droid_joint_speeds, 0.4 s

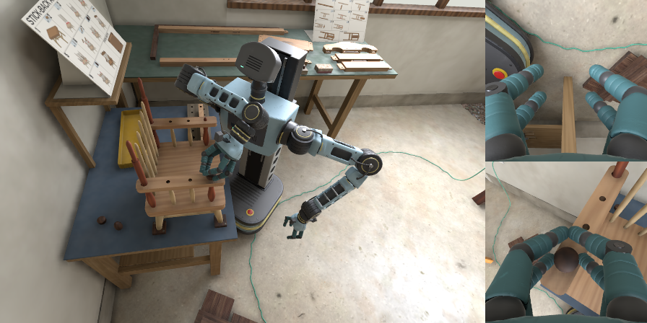R joints 135 -9 -92 75 -95 100 4, 472 90 996, 74 -21 -64, -27 -96 0, 0, tips 19 -4 131, 19 9 131, -19 21 131, -19 -21 131. L joints 86 110 -146 124 -128 32 73, 197 381 444, 15 -15 -98, 71 71 0, 50, tips 19 33 131, 19 -33 131, -19 -33 131, -19 33 131. Torso joints 424. Base. Camera 807 381 1595, -56 -30 -77, -56 82 9

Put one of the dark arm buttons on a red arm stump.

[-0.02, 0.01, -0.02, 0.05, -0.01, -0.01, 0.04, 1.00, 0.000, 0.000, 0.000, 0.000, 0.000, 0.000, 0.000, 0.000, 0.000, 0.000, 0.000, 0.000, 0.00, 0.00, 0.00, 0.00, 0.00, 0.00, 0.00, 0.56, 0.000, 0.000, 0.000, 0.000, 0.000, 0.000, 0.000, 0.000, 0.000, 0.000, 0.000, 0.000, 0.000, 0.000, 0.000, 0.000]
